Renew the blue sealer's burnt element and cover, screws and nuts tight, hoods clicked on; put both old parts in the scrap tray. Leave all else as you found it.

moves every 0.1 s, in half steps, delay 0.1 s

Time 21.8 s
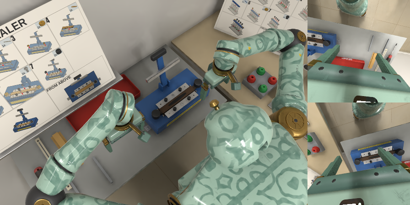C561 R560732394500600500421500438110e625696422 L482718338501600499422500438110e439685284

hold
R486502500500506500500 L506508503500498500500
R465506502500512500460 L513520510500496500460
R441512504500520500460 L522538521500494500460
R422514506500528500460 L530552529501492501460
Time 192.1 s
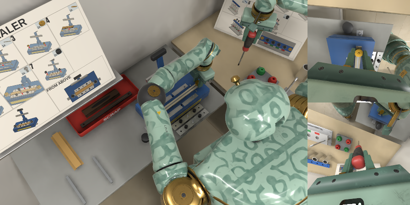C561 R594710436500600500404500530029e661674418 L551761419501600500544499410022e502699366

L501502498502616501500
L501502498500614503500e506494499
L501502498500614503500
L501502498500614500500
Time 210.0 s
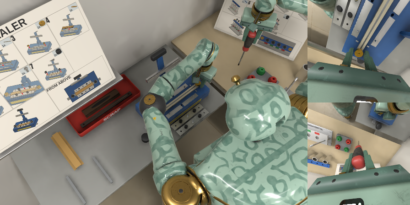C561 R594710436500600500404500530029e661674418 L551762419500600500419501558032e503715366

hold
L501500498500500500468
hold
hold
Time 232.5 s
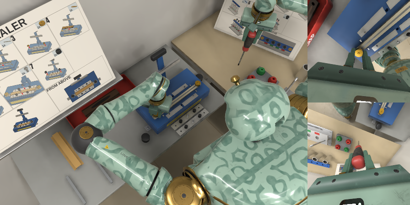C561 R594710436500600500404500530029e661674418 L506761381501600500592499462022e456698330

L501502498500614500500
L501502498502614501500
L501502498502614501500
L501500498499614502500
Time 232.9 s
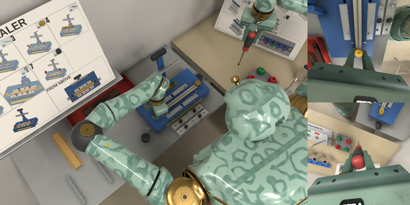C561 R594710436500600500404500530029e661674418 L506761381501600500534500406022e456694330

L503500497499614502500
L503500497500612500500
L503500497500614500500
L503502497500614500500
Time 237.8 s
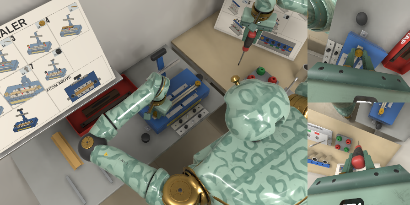C561 R594710436500600500404500530029e661674418 L506761381500600500418500557022e456717331

L501498498500596500500
L501498498500618500500
L501498498499622502500
L501498498499624502500
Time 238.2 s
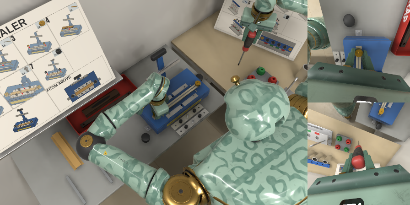C561 R594710436500600500404500530029e661674418 L506761381501600500462500593022e455713330

L501498498500624500500
L501498498500624500500
L501498498502624501500
L501498498502624501500
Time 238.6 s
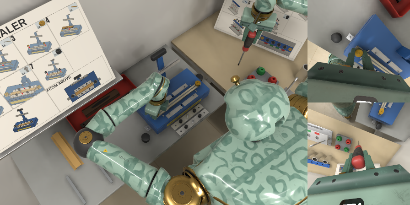C561 R594710436500600500404500530029e661674418 L506762381501600500549500587022e455706330

L501498498500624500500
L501498498500624500500
L501498498502624501500
L501498498502624501500
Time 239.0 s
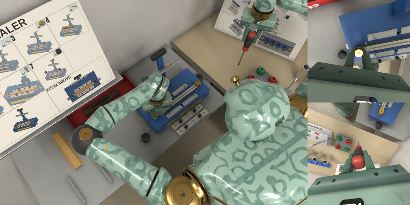C561 R594710436500600500404500530029e661674418 L506762381501600500599499516022e455700330

L501500498502624501500
L501500498502624501500
L501500498499624502500
L501498498499624502500
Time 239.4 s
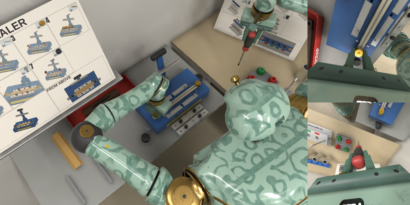C561 R594710436500600500404500530029e661674418 L506762381501600500574499433022e456695330

L501498498502624501500
L501498498500624500500
L501498498500624500500
L501498498500624500500
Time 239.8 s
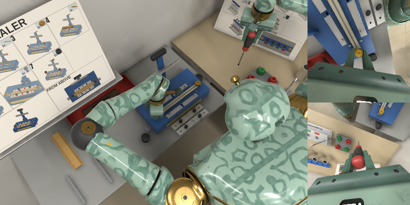C561 R594710436500600500404500530029e661674418 L506762381501600499493499400022e457690330

L501500498500624500500
L501498498502624501500
L501498498502616501500
L501498498500574500500
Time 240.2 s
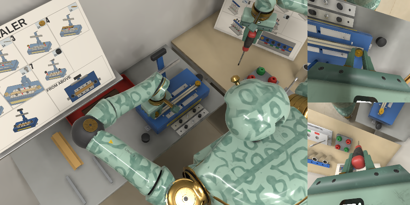C561 R594710436500600500404500530029e661674418 L506762381501600500418500443022e458687330

hold
hold
L501498498500500500500
L501498498500500500510
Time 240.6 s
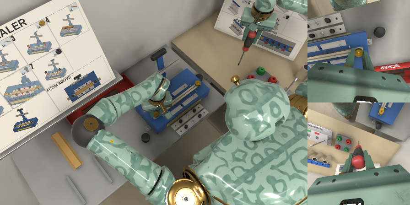C561 R594710436500600500404500530029e661674418 L506762381501600500404500472022e459686330

hold
hold
hold
L501500498500492500500
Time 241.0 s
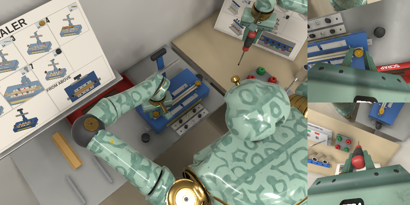C561 R594710436500600500404500530029e661674418 L506762381501600500404500473032e459686330

L501500498500450500500
L500500497500404500500
L498500499500382500500
L500500500500378500500
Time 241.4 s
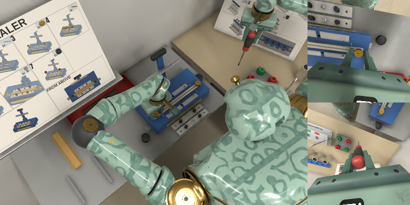C561 R594710436500600500404500530029e661674418 L506762381500600500426500433032e458687330

L500498500500376500500
L501498498500376500500
L501500498500376500500
L500500500500376500500
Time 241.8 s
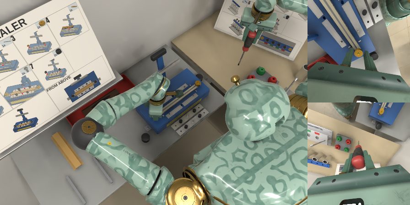C561 R594710436500600500404500530029e661674418 L506761381500600499506499400032e457691330

L500500500501376498500
L501500498503376500500
L500500497500376500500
L501498498500376500500
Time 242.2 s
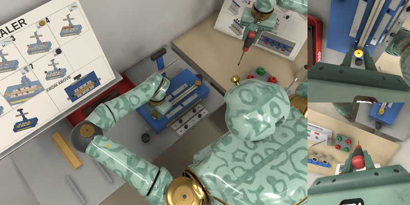C561 R594710436500600500404500530029e661674418 L507762381501600500582499443032e456695330

L500498500500376500500
L501500498500376500500
L500500500500378500500
L500500500500378500500
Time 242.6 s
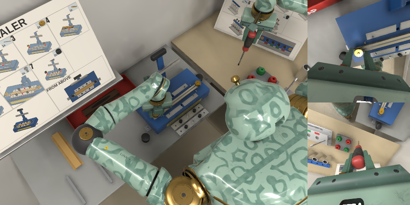C561 R594710436500600500404500530029e661674418 L506762381500600500596500529032e455700330

L500500500500376500500
L501500498500376500500
L501498498500376500500
L501498498500376500500
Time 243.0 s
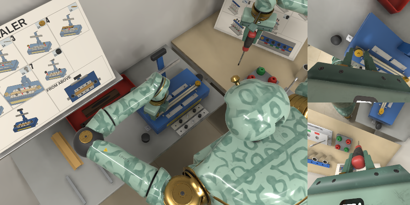C561 R594710436500600500404500530029e661674418 L506762381500600500538500593032e455706330

L501500498500376500500
L501500498500376500500
L498500499500376500500
L498500499500384500500
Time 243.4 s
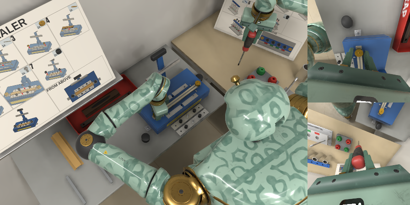C561 R594710436500600500404500530029e661674418 L506762381500600500451500587032e455712330

L501500498500426500500
hold
hold
hold
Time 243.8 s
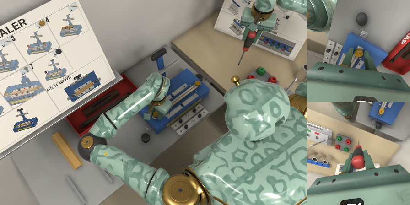C561 R594710436500600500404500530029e661674418 L506762381500600500418500558032e456717331

L500498500500500500468
hold
hold
hold
L501500498500528500500
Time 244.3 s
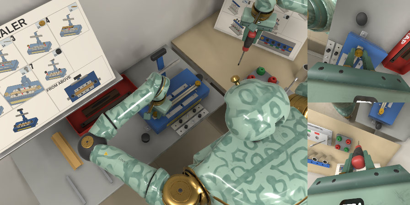C561 R594710436500600500404500530029e661674418 L506762381500600499418500557023e456716331

L501500498500576500500
L501500498500610500500
L501500498500622500500
L501500498500624500500
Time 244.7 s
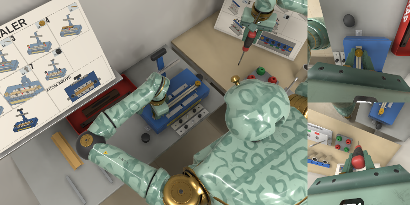C561 R594710436500600500404500530029e661674418 L506762381500600500462500593022e456713330

L500500497502624501500
L501500498502624501500
L501500498500622500500
L501500498500624500500
